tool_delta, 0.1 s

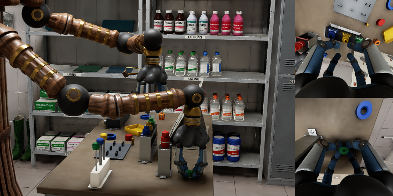R 166 582 1451, 0 100 0, 63 0 -77, 26, tips 0 -22 178, 22 0 179, 0 24 179, -24 0 178. L 24 399 1682, 1 100 0, -81 1 59, 39, tips 0 29 179, 29 0 179, 0 -29 179, -29 0 179. Base. Camera 601, 0 21 98, 100 -1 0

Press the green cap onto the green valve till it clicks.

R501500496500500500485t500510495i486500492m500487493r513500493 L450514496500500500501t500500500i500500500m500500500r500500500 B500500500
